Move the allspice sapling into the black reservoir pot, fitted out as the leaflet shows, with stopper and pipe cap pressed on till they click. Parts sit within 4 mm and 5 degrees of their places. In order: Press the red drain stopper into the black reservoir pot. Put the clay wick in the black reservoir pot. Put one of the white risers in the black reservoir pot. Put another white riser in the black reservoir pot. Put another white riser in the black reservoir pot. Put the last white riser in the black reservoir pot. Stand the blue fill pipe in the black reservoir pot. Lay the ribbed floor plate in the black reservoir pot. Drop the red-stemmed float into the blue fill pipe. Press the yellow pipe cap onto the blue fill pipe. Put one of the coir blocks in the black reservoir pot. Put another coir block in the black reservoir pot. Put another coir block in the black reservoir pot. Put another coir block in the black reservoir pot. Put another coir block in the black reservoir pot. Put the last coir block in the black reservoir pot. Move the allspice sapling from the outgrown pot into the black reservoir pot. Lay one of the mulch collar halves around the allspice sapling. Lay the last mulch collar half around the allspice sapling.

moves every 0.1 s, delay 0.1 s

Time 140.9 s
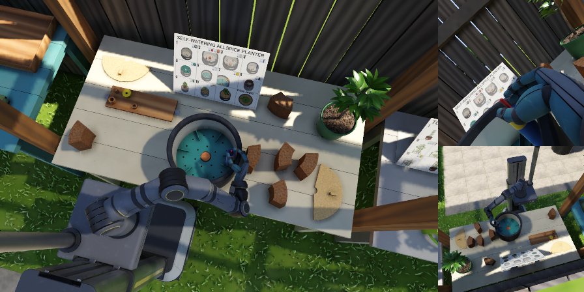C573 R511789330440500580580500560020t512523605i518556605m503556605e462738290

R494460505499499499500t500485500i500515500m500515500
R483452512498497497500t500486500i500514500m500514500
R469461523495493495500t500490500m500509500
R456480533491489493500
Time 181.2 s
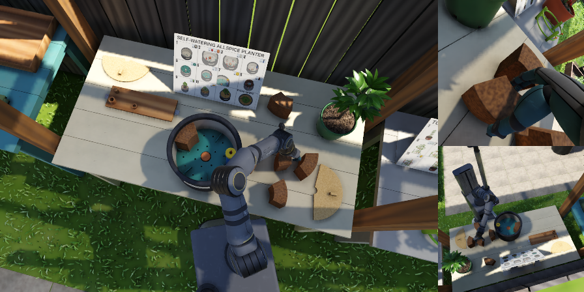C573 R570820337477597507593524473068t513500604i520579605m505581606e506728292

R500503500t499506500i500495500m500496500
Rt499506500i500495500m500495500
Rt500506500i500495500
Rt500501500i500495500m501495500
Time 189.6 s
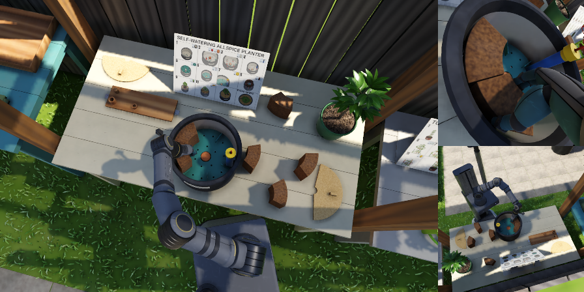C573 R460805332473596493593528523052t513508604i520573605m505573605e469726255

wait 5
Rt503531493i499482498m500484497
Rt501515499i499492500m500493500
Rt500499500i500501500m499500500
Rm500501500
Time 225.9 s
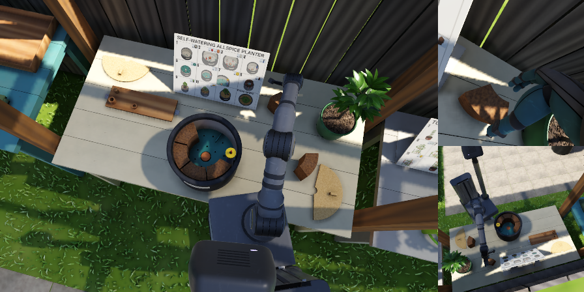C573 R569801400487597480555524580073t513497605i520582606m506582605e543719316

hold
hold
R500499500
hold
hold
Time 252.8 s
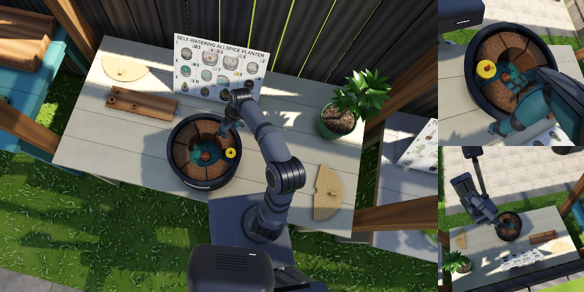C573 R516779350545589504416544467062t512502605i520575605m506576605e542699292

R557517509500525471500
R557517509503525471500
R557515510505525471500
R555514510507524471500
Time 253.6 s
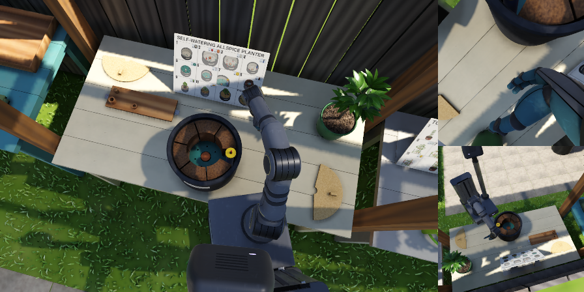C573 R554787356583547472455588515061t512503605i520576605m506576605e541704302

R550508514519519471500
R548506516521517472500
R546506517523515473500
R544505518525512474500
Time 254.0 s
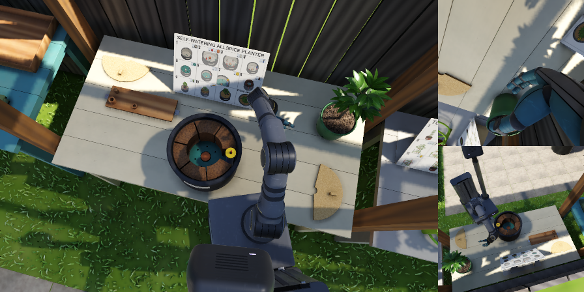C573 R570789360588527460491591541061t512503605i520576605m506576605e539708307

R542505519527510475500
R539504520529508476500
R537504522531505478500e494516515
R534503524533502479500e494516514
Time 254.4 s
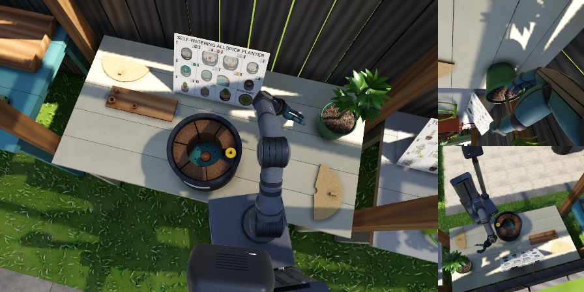C573 R584790367588515455521572566061t512503605i520576605m506576605e536713312

R531503526534499481500
R527504527535496483500
R524504528535494485500
R527505525533492488500
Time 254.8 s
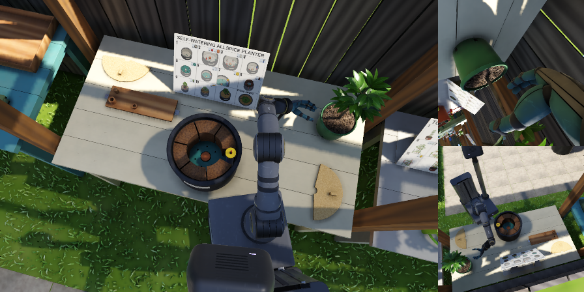C573 R594791375591513461533536587061t512503605i520576605m506576605e534719317

R532504521529490490500
R539504513523490493500
R543503505516492496500
R539503499510495498500
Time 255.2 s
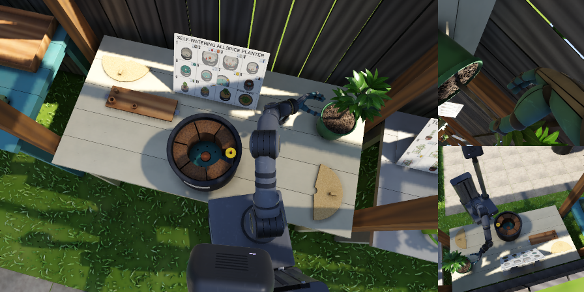C573 R605792382596513474526502596061t512503605i520576605m506576605e535725320

R530502496
R518501496
hold
hold
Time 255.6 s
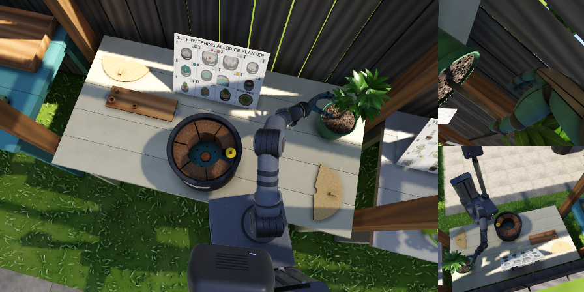C573 R614793382596514477523496597061t512503605i520576605m506576605e537726321

R501500500
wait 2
Rt503502500i500502500
Rt524515500i501509498m500507501
Rt544536490i502528490m499522499
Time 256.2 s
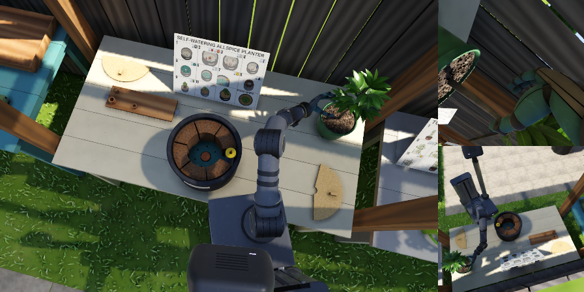C573 R615793382596514477523496597060t514504605i520577605m506576605e537726321

Rt545556475i502536482m498542489
Rt521565462i502531481m498543481
Rt495554465i501519485m499526485
Ri500510490
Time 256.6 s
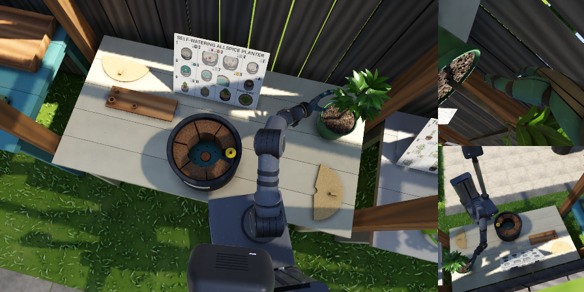C573 R615793382596514477523496597041t564563578i522613588m504620594e537726321

Rt489514491i500502498m500505496
Rt494505498i499488508m500497503
Rt500499502i498467512m500476511
Ri497457506m500455510
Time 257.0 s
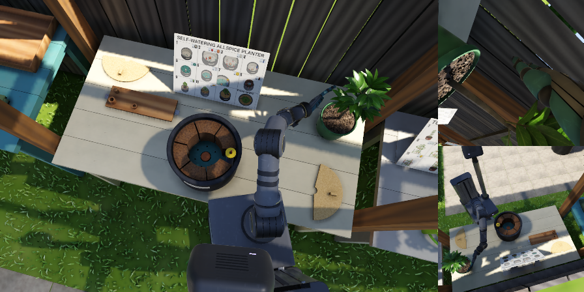C573 R615793382596514477523496597020t550585564i522612588m504624591e537726321

Rt502497502i498464499m500453499
Rt501498501m500469494
Rt501498501i500491496
Rt503497501m500496498
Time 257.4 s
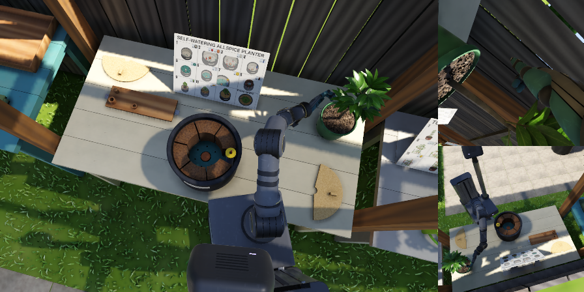C573 R615793382596514477523496597000t551583566i519570591m504573595e537726321

hold
R506500499m500499499
R517500495
R528500492
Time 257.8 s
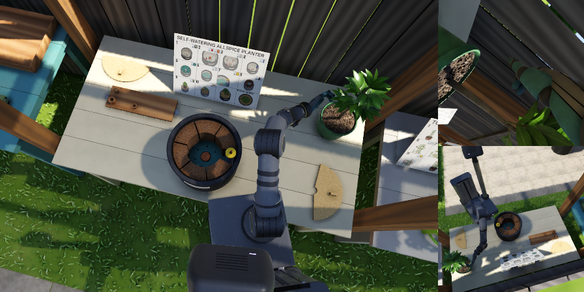C573 R616793382596514477523496597000t554580567i519568588m504571593e538726321

R535500490
R536500489499499501500
R534500489
R530499490
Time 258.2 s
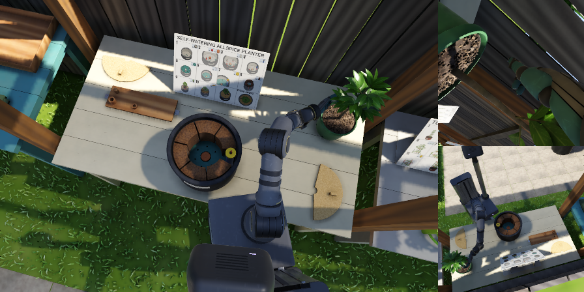C573 R627793379596514478523497597000t554580567i519568588m504571593e543727321

R525499489500500500500
R520499489
R515500488
R511500490i499489494m500488494
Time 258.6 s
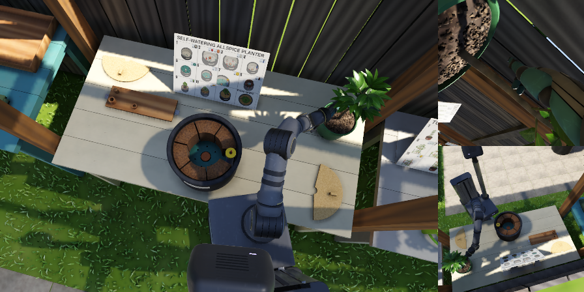C573 R635793375596514478523497597000t554580567i519568588m504571593e546727321

R507500493
R504500497i500490494m500488493
Ri500491492m500490492
R502500500i500492492m500491491
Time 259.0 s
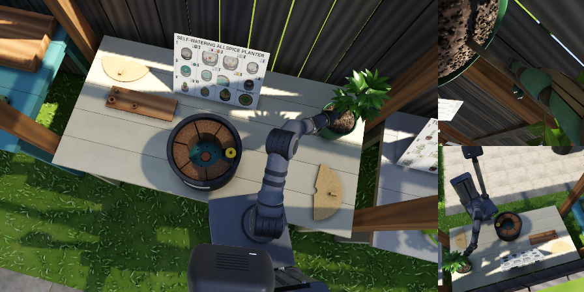C573 R637793373596514478523497597000t554580567i519556582m504558586e547727321

Ri500493492m500493491
R502499501i500495492m500494491
R502499501i500495491m500495490
R502499501i500500501m500494490
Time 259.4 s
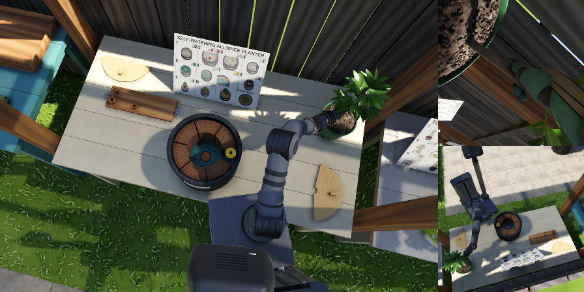C573 R638793373596514478523497597000t554580567i519548572m504549575e547727321

R502500501m500494490
R502500501m500495490
R502500501i500500499m500500499
R503500501m500500499
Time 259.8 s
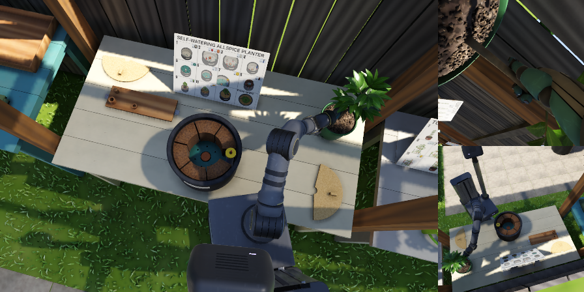C573 R638793374596514478523497597000t554580567i519548574m504542562e548728321

R503499502i500498497m500500498
R503499502i500498496
R503499502i500497495m500500496
R503500502i500498495m500500496
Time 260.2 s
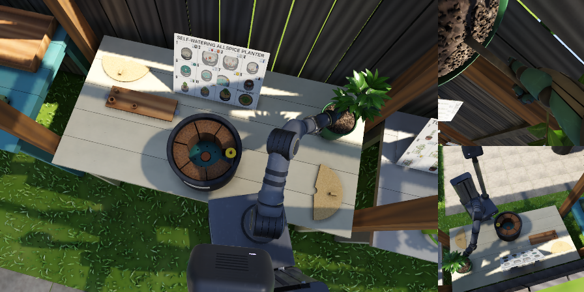C573 R639793374596515478523497597000t554580567i519546570m504542561e548728321

R502500502i500498496m500500496
R502500502i500498495m500500496
R501500502m500500496
R501500502i500499495m500501496
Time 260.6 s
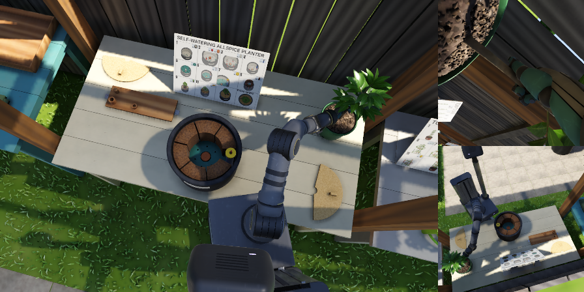C573 R640793374596515478523497597000t554580566i519543565m504541556e548728321

Ri500499495m500501496
Ri500499495m500501497
Ri500499495m500501495
Ri500500495
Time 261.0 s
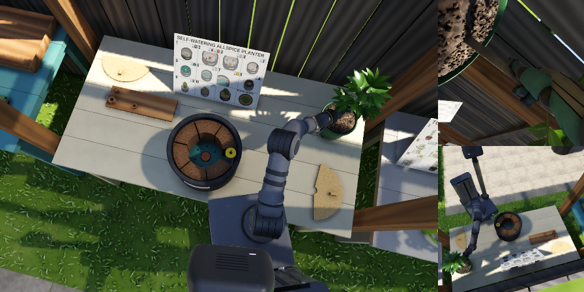C573 R640793375596515478523497597000t554580566i519541560m504541553e548729321

Ri500500495m500501495
Ri501500495m500502495
Ri501500495m500502495
Ri501501495m500502495
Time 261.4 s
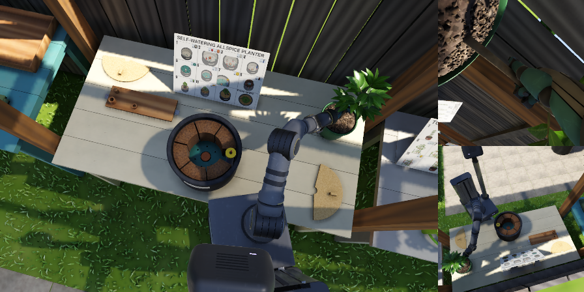C573 R640793375596515478523497597000t554580566i519540555m504540550e549729322

Ri500501495m500502495
Ri500501495m500502495
hold
Ri500501496
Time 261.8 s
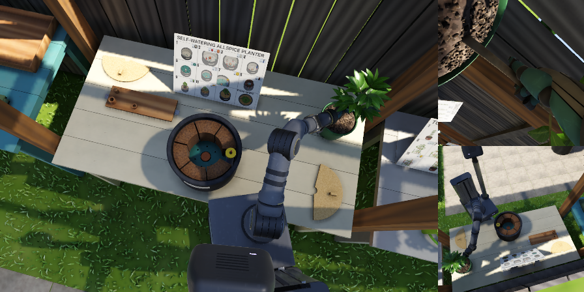C573 R640793375596515478523497597000t554581566i519539550m504539547e549729321

hold
Rm500502498
R499499500m500502498
hold
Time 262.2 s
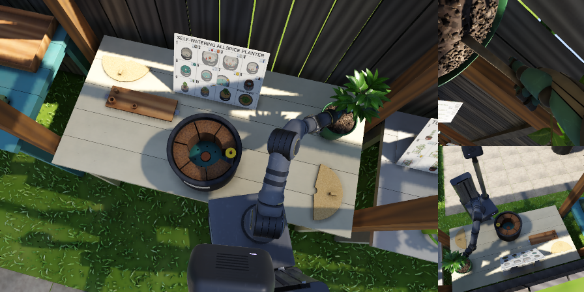C573 R640793375596515478523497597000t554581566i519539548m504538546e549728321

hold
hold
R500484500
R500467500
R500448500m500501498
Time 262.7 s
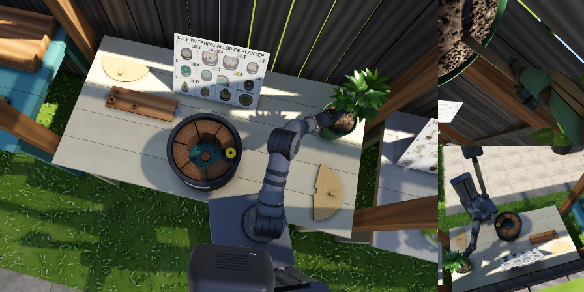C573 R640791375596515478523497597000t554581566i519539548m504538545e548726320

R499438499m500502498
R500431499i500502499
R500430499
R499431500i500503499m500504498
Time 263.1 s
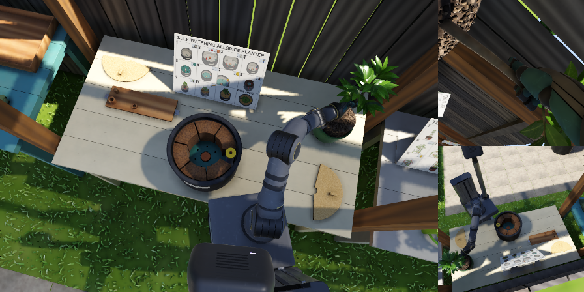C573 R640772375597513478523497597000t554580566i519538547m504538545e545715313

R497432499
R489435499501499501500
R478439499501498501500i500503499
R463452499501496501500
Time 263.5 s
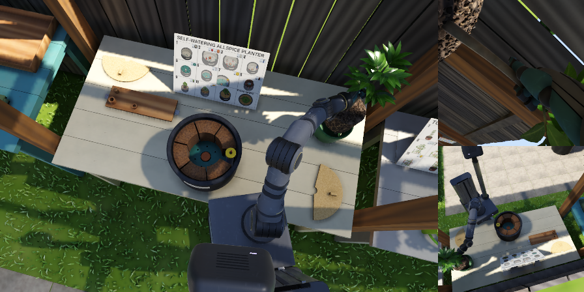C573 R638750375597513478522497597000t554581566i519539547m504538545e543706303

R450464499500494501500
R441477499500493501500
R436484499500492501500
R435488499500492502500
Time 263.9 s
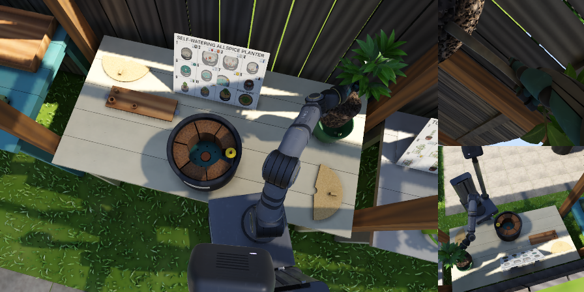C573 R622739375598513485515497599000t554581566i519539547m504538545e539698290

R434489499500492502500
R435489499500491502500
R434489498500491501500
R435489496500491501500
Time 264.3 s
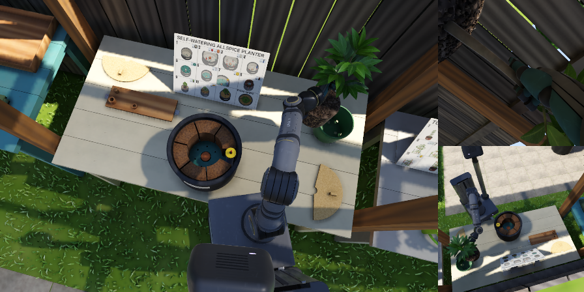C573 R601735374599513495505497600000t554581566i519539547m504538545e538694279

R434489495500492501500
R435489493500492501500
R435489491500491501500
R435489489500491501500
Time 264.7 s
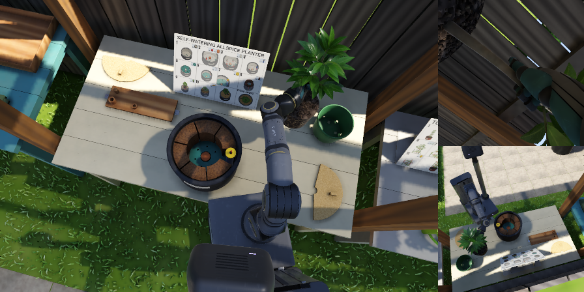C573 R579732373599513506495497600000t554581566i519539547m504538545e538693271

R436489487500491502500
R436489486500491502500
R437489484500491502500
R437489482500491501500
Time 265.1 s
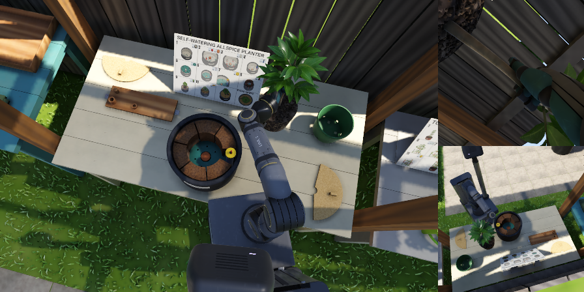C573 R558729368598513516484497599000t554581566i519539547m504538545e540692264

R438489479500492501500
R438489477500492501500
R439488475500491502500
R440489474500491502500
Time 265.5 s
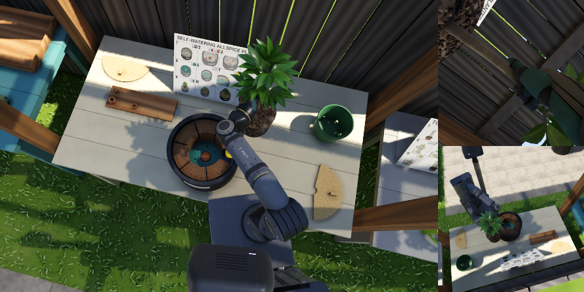C573 R538726361596513526474497597000t554581566i519539547m504538545e541692261

R441489473500491501500
R441489472500491501500
R441489472500491501500
R441489472500492502500
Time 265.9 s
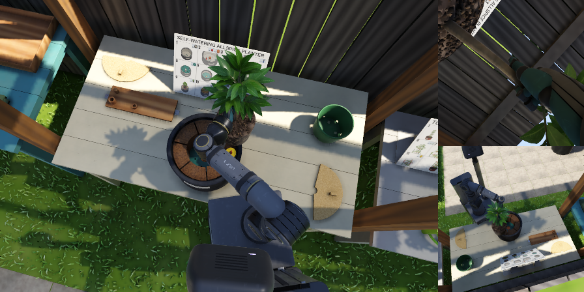C573 R518722352592513536464497593000t554581566i519539547m504538545e540692260

R441491472499493502500
R445502474499494501500
R451515478500495501500
R467527485
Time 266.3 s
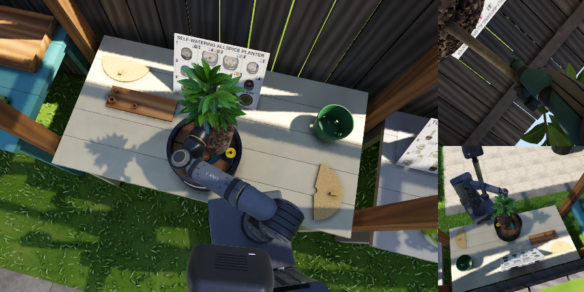C573 R499721343589513544456497590000t554581566i519539547m504538545e535692264

R483530492
R494522497
R500511500
hold
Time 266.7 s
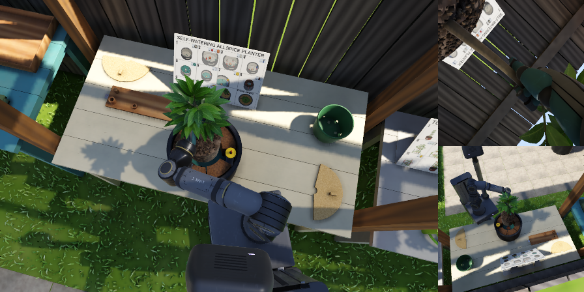C573 R493730340588513545455496589000t554581566i519539547m504538545e531693267

hold
R501498500499500502500
hold
R502502500499500503500
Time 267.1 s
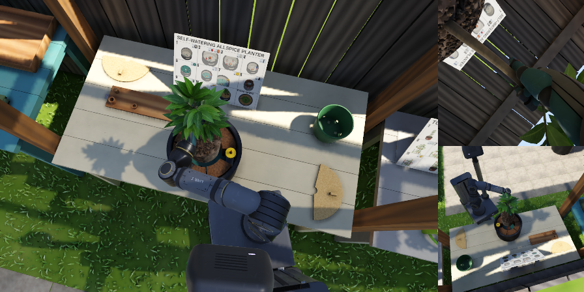C573 R493731340588513545455496589000t554581566i519539547m504538545e531693267

R502509500500500503500
R503517501501500503500
R503522500502500502500
R503522500502500502500
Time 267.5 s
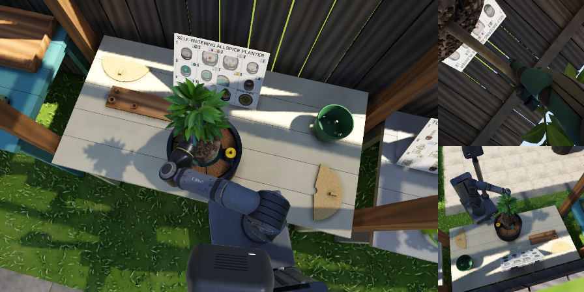C573 R493734340588514546455495589000t554581566i519539547m504538545e529693268

R503520500502500502500
R503514500
R502508500501500502500
hold
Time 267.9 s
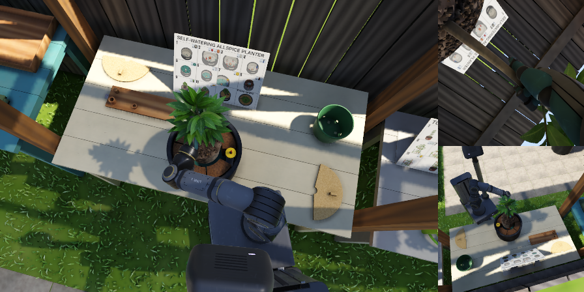C573 R494741340588513546455492589000t554581566i519539547m504538545e527694270

hold
hold
hold
hold
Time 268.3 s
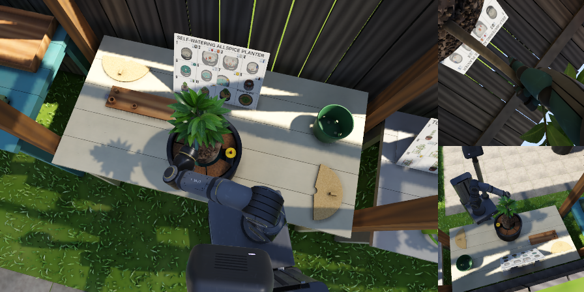C573 R493742340588513546455491589000t554581566i519539547m504538545e527694270

R502498500
R503498501
hold
hold
R501498500
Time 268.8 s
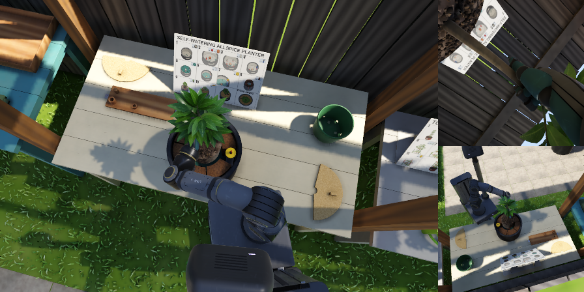C573 R494742340588513546455491589000t554581566i519539547m504538545e527694270

hold
hold
R500509501
R499520501
R499532501
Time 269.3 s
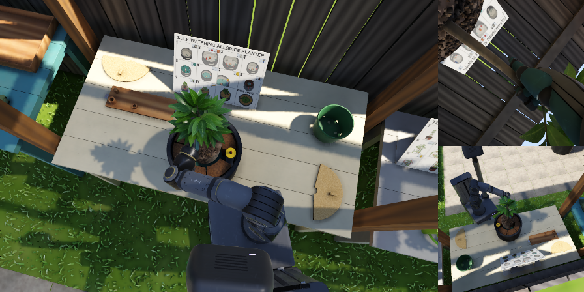C573 R494744340588513546455491589000t554581566i519539547m504538545e526694271

R500537501
R501538500
R501537500
R501535500
